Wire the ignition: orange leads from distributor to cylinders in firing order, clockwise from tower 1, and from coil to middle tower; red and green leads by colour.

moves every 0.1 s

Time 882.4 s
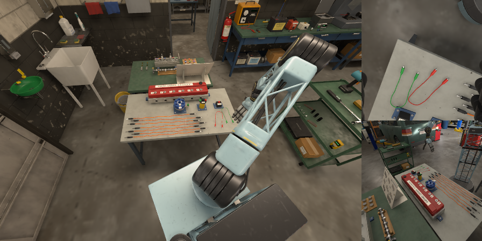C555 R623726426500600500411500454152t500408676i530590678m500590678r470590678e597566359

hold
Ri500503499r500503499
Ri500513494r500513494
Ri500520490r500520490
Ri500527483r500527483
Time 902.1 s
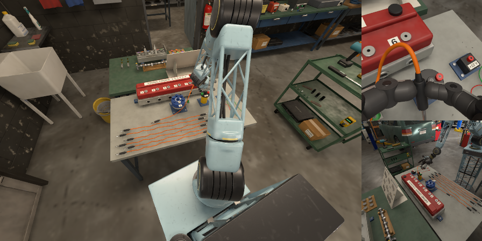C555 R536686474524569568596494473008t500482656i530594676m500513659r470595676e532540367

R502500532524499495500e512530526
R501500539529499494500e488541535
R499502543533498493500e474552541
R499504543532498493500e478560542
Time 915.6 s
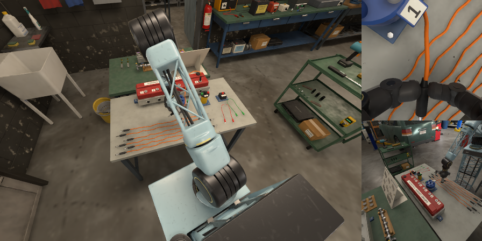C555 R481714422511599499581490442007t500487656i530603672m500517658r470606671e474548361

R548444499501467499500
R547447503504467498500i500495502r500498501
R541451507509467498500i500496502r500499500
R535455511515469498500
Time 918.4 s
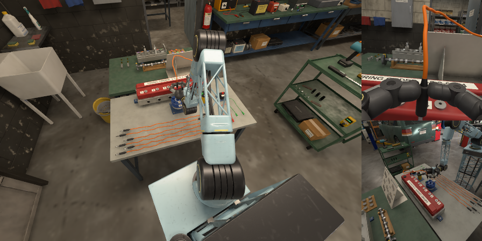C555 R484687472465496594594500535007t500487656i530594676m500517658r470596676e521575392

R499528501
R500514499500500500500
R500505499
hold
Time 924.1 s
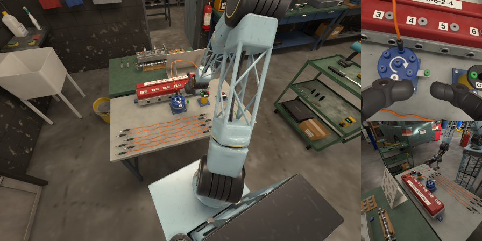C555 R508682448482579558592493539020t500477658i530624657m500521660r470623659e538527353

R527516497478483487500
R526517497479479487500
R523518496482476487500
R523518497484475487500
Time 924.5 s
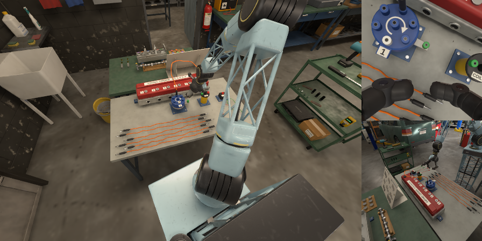C555 R518689446485594530575491566020t500477658i530624657m500521660r470623659e549532356

R522520497487474486500
R521520498489473486500
R520520497492472486500
R520519497494472487500
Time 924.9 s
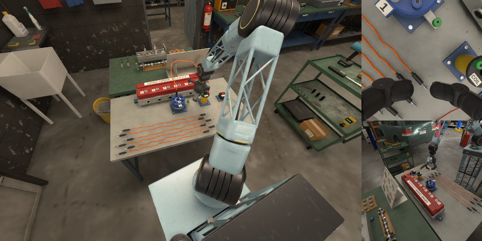C555 R527697444495599513543490590020t500477658i530624657m500521660r470623659e553540363

R518520497496472488500
R516520497497471488500e499513512
R515520497499469491500
R515521497500468495500
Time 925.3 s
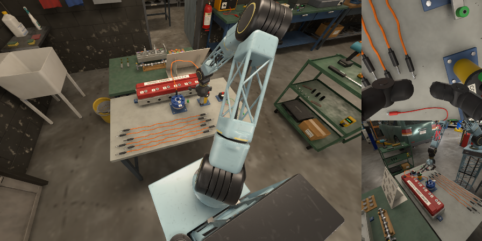C555 R534705443505599510501490599020t500477658i530624657m500521660r470623659e554545368

R515522496500468499500
R515523497500468500500
R513524497500468500500
R511525498500468500500
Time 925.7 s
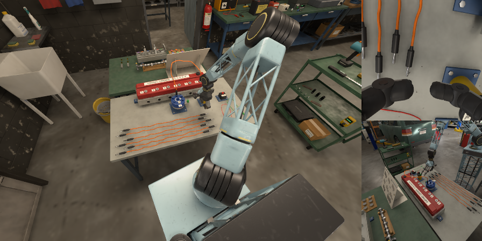C555 R539714442500599511457490590020t500477658i530624657m500521660r470623659e565552370

R508526498500472500500e531525505
R507526499501478501500
R505526499501487501500
R502524500
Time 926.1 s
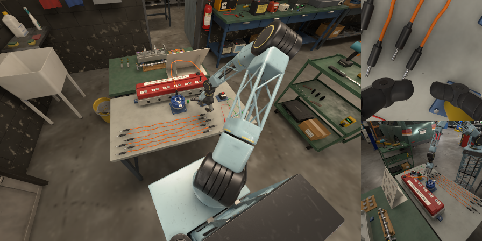C555 R541725442496599511434489575020t500477658i530624657m500521660r470623659e575562372

R500517500
R499508500500500499500
hold
hold
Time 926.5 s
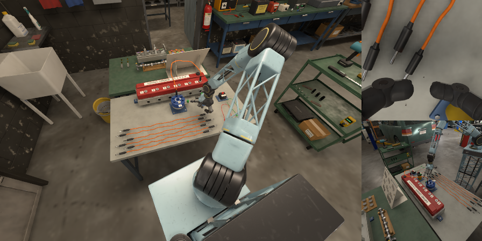C555 R541728442497599511434490575020t500477658i530624657m500521660r470623659e574565375

hold
hold
R505508499500503500500t500499500m500501500
R511517498500506501500t500498500m500502500
R515523498500508501500
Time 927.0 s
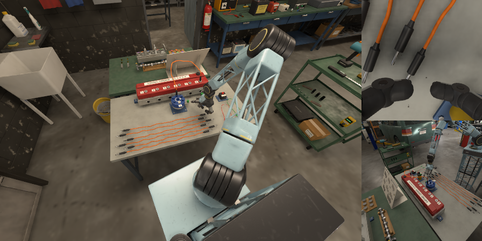C555 R543731442497599511437490577021t500477658i530624657m500522660r470623659e574567376

R514523498500508500500t500498500
R508522499
R503521499
R501518499e498512508
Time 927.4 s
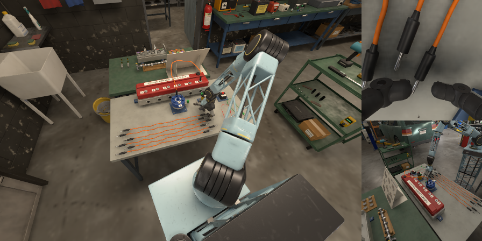C555 R547741441498599511443490581024t500475657i530624657m500523660r470623659e573572379

R499513499
R494507498
R489503497
R483501496
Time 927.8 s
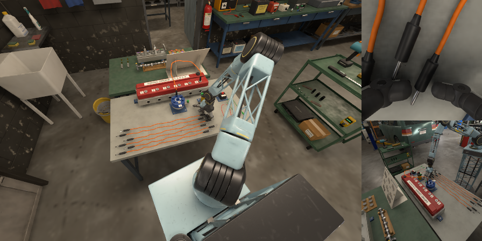C555 R545744441498599511443490581024t500475657i530624657m500523660r470623659e571574382

R480501495t500499501
R482502496
R488502498t500499502
R495502499
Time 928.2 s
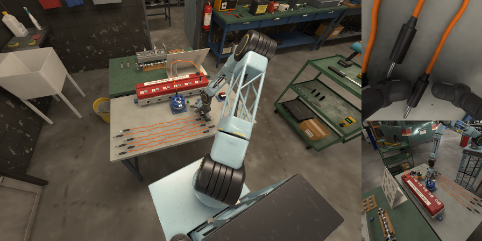C555 R539744439498599511443490581024t500475657i530624657m500523660r470623659e565573384

hold
hold
Rt500502501m500497500
Rt500504501m500495500
hold
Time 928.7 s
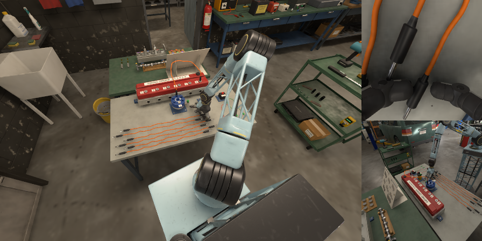C555 R539744439498599511443490581020t500477657i530624657m500520660r470623659e564573384

Rt500503501m500495500
R499502500t500502501m500495500
Rt500498501m500499500
Rt500505497i500497503m500490494r500499500
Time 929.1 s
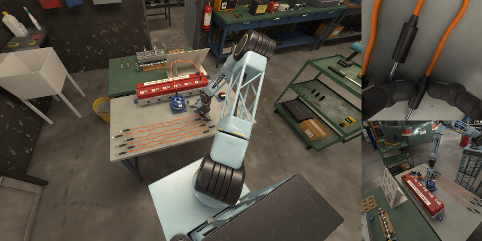C555 R539744439498599511443490581014t500480657i530624657m500517660r470623659e564573384

R500502500t500512493i500493506m500479486r500496503
Rt500517490i500493506m500472480r500493505
Rt500516491i500492506m500475484r500494505
R500494500t500518491i500492506m500474484r500496503
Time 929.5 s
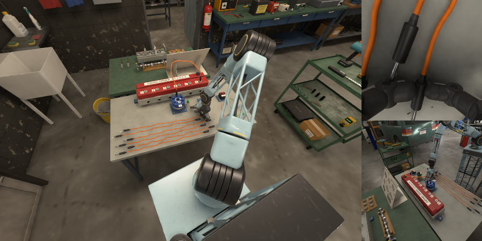C555 R539745439498599511443490581008t500482655i530617663m500513657r470612668e564573384

R500483500i500492506r500498501
R498467499i500492505r500498501
R496452497i500492505m500473482e510467476
R489444493500493500500i500493504e515464470
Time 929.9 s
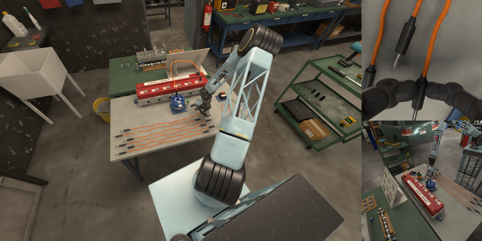C555 R538733438498599512443489581007t500483656i530607670m500514659r470604673e566565378

R482444488500481500500i500493504
R476449486500471501500
R472455485499466501500i500495502r500504497
R469462486498465501500
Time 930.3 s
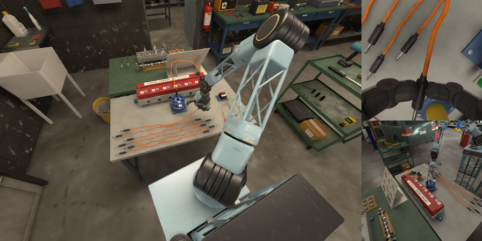C555 R530712433495599511419489558007t500483656i530600674m500514659r470603673e573553366

R467467486497466501500i500497501
R466471489495466502500i500496501e523509494
R466473490492466502500e522517501
R467475493489467502500
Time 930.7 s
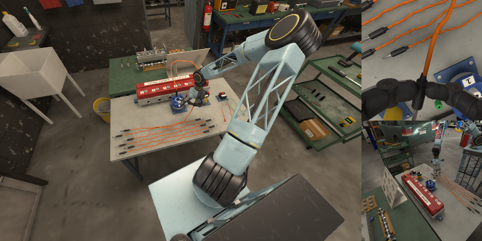C555 R516700428490600501402490515007t500483656i530595676m500514659r470602674e580554363

R466476495488467500500
R465477497488467499500
R465478499488467497500
R466479502488467496500e471521530
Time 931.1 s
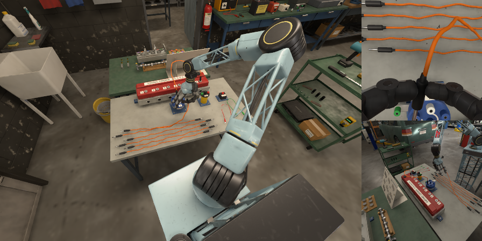C555 R504690426496598483404491472007t500483656i530594676m500514659r470602674e577560370

R466480504488467494500e463521532
R467480506488468492500e455519532
R466481507489468491500
R467482509490468489500
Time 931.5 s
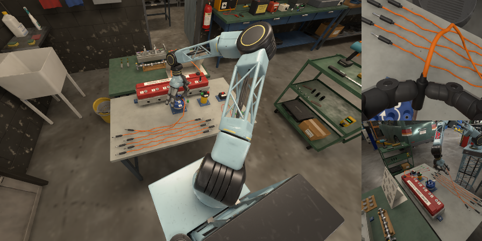C555 R491682428516594470425492435007t500483656i530594676m500514659r470602674e561567382

R469483512491468488500
R470482515492468486500
R472483517493469485500e436513516
R473484519495469483500e437513512
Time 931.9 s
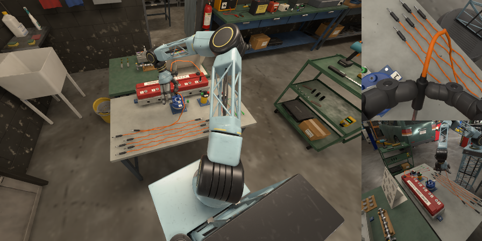C555 R480675433544586473458493410007t500483656i530594676m500514659r470602674e537572389

R475485522497469483500
R477486525498469482500
R479487527500470481500
R481489531502470480500
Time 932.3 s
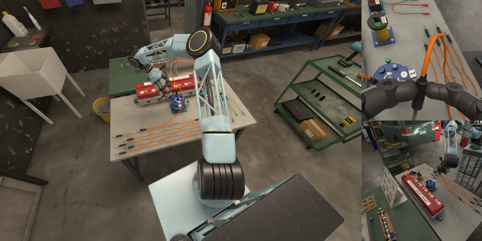C555 R472668443570572493497494400007t500483656i530594676m500514659r470602674e515575391

R483490535504470480500
R486492539506471479500e451495488
R489494544509472479500e448491483
R491497549511478478500e450505488
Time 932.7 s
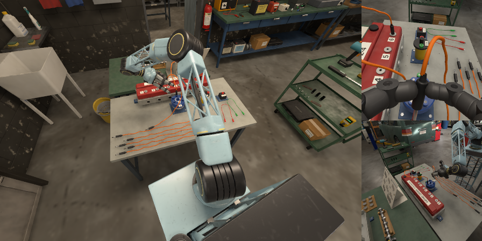C555 R466665459583549527533496406007t500483656i530594676m500514659r470602674e495574387

R495503556512487477500e454534500
R499512558513494477500e455557508
R501524551512497479500e456562504
R501530539511497482500e453561498
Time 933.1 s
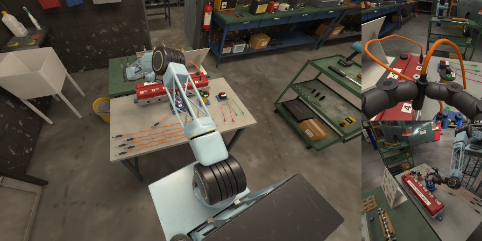C555 R465668480589519541542498409007t500483656i530594676m500514659r470601674e477592388

R501534531509498486500e458560494
R501539522505498492500e474554498
R501540512e489543501
R502535505501498499500
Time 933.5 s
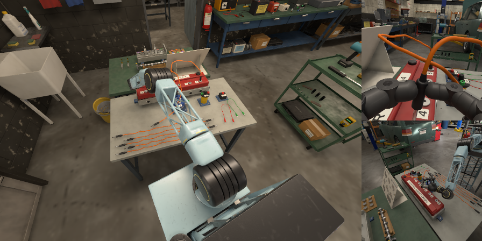C555 R466682490590504543543500410007t500483656i530594676m500514659r470601674e466613387

R501525502
R500513501
R501504500
R502500500
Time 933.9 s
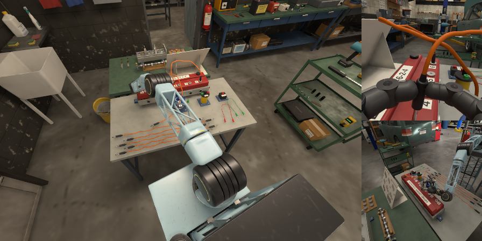C555 R466688490590503544544500410007t500483656i530594676m500514659r470601674e465619387

hold
hold
R500501499498500499500
R499502499496500497500
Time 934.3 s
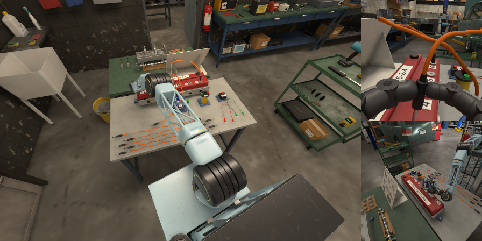C555 R466688490590504544544499410007t500483656i530594676m500514659r470601674e465619387

R498504499495500495500
R498504499495500495500
R498504498495500495500
R499503498495500495500
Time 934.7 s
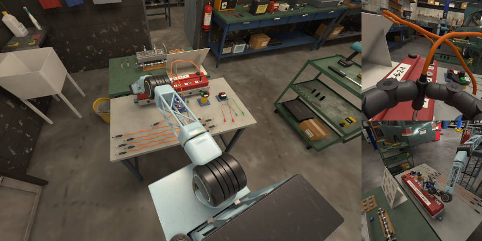C555 R466690490590501544544490411007t500483656i530594676m500514659r470601674e464622387

R500505499
R500506500499500498500
R500506500
R501506500
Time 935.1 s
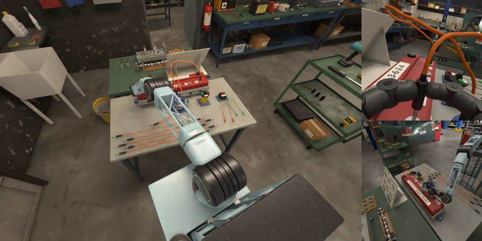C555 R465692489590499544543486411007t500483656i530594676m500514659r470601674e462625386

R502505501
R502505501499500502500
R500505500496501507500t500517489m500473483
R499504500495501511500
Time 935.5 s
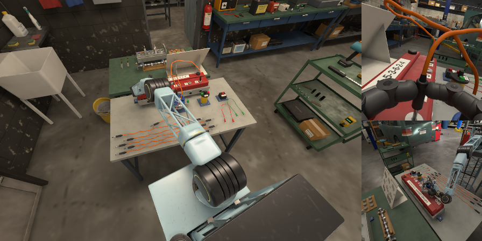C555 R466695490590503544544486411007t500483656i530594676m500513659r470601674e463625387

R500503500494502513500e513482507
R499505499492502515500
R499505499493502514500
R498505499
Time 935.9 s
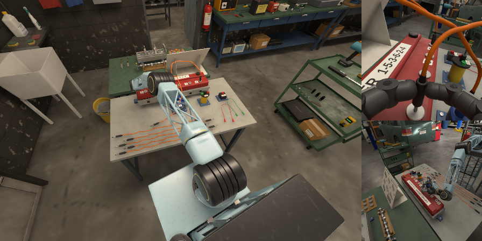C555 R466696490589522540544486411007t500482657i530594676m500513659r470601674e468618389

R499507499
R498509499499500500500
R499508499t500518486m500474483
R498508499
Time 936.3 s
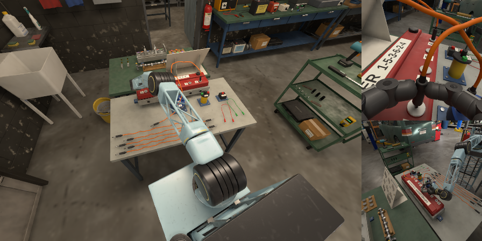C555 R466698490589524540544487411008t500482658i530594676m500513659r470601674e468619389

R498510499
R499512499499500499500
R501511499
R501513499
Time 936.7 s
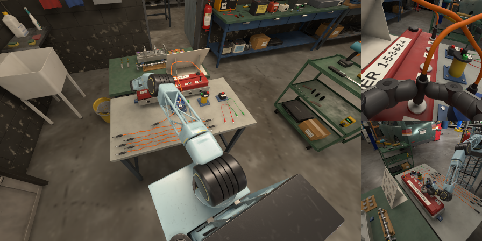C555 R465700490589524539543487411008t500482658i530594676m500513659r470601674e468621389

R501512500499499499500
R500509500
R500507500t500520487m500469479
R500507500499500499500
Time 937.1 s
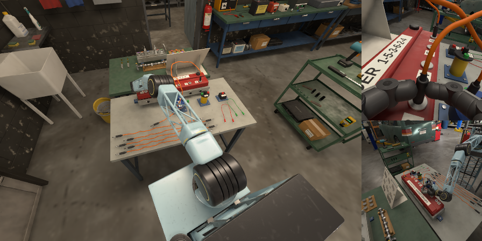C555 R466702490589523540544487411008t500482657i530594676m500513659r470601674e468622389

hold
hold
R501503500t500520488i500501500m500470480r500507496
R500500500t500514492i500509496m500479487r500509494
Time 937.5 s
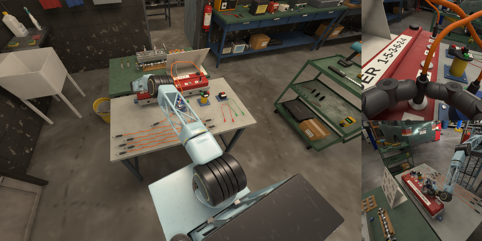C555 R465702490589523540544486411008t500482658i530594676m500513659r470602674e467622389

R498498499t500502497i500518490m500495496r500516488
R495494497t500495499i500523486m500507500r500520484
R488488495t500494500i500518488m500508500r500519485e497495498
R481480492i500512492m500509501
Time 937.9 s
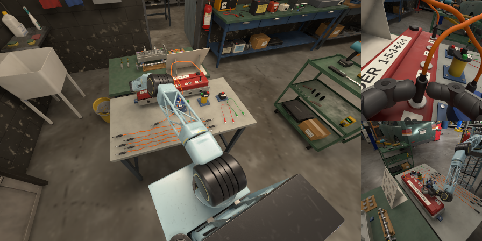C555 R463700489589523540544486411015t500479657i530617663m500518659r470618663e467621388

R478468490i500508494m500504501
R477455489500500501500t500499500m500501501r500502498
R478449485499501504500
R480454478496503509500m500499500e506453495
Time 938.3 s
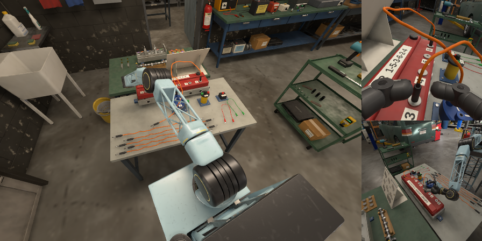C555 R454684484588525540544486411022t500476658i530624657m500522660r470624657e464608386

R483472467492504517500e521447499
R486490457489505525500
R488507446487505529500
R490518441486506529500
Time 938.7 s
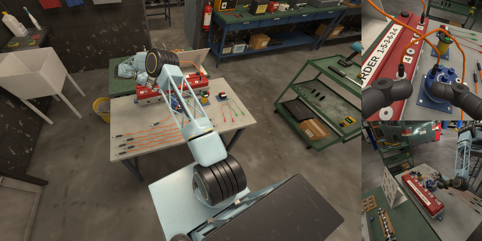C555 R448679468578554531544488411022t500476658i530624658m500521660r470624657e475586385

R491526439486506529500e552464506
R494530441486506528500e556474508
R496533442486505528500
R496537443487505528500
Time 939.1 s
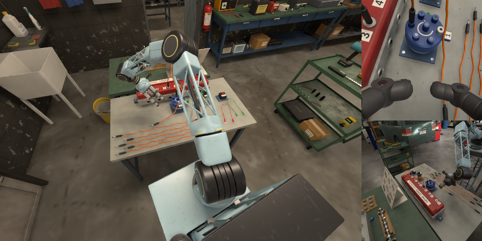C555 R444690444554583515543488411022t500476658i530624658m500521660r470624657e495574387

R496540445487505528500
R497543447487505528500e563506513
R499547453486505528500e567519516
R500550460487504527500e565530517
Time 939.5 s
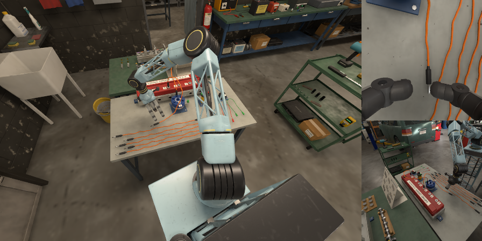C555 R442707423522598499542490410022t500476658i530624658m500521660r470624657e517574391

R501548472490503522500
R500543482493502515500
R499535492496501508500
R499528497
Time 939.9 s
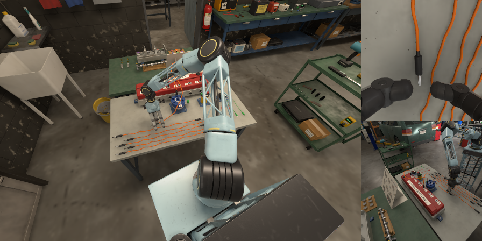C555 R442724414500599489542489410021t500476658i530624658m500521660r470624657e530586396

R500516500
hold
hold
hold
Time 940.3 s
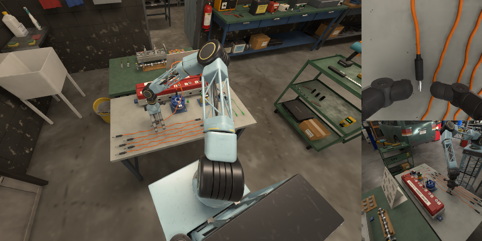C555 R442728414499599488542489410021t500476658i530624658m500521660r470624657e530589397

hold
R500500499
R500502499
R502509500
R504517501500499500500
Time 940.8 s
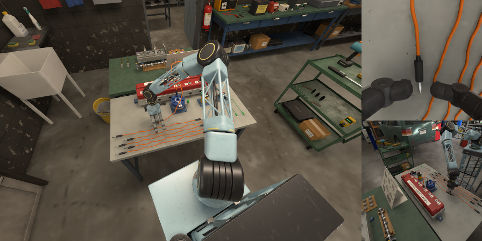C555 R442730414499599488542489410021t500476658i530624658m500521660r470624657e530589397

R506522502500498500500e501517505
R506523502500498500500
R504522501
R501520500
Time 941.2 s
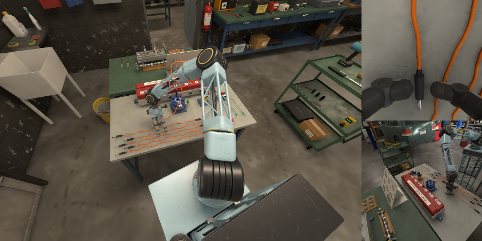C555 R444740415500599488544489411021t500476658i530624658m500521660r470624657e530596399

R500516500
R500513500
R501510500
R500506500
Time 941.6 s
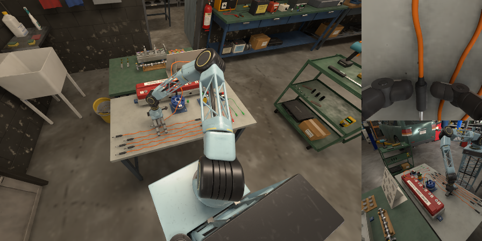C555 R444744415499599488544490411021t500477657i530624658m500521660r470624657e528599400

R501504500t500500501
hold
R501503499t500499502
Rt500499503
hold
Rt500501502m500496500
Rt500503502m500495500
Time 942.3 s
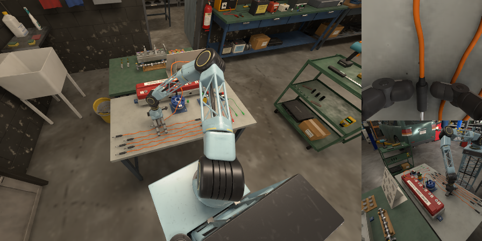C555 R444744415499599489544490411019t500478657i530624658m500520660r470624657e528599400

Rt500503501m500495500
Rt500503501m500495500
Rt500499502m500499500
Rt500504498i500499501m500489494r500497502
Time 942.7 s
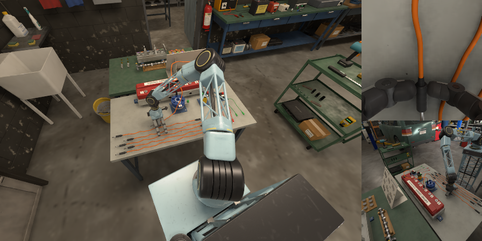C555 R444744415499599489544490411012t500481657i530624658m500516661r470624657e528599400

Rt500511494i500496504m500478486r500493506
Rt500517490i500492507m500471479r500492506
R503497496t500516491i500491507m500473481r500492506
R509488490t500517491i500492506m500472481r500492506
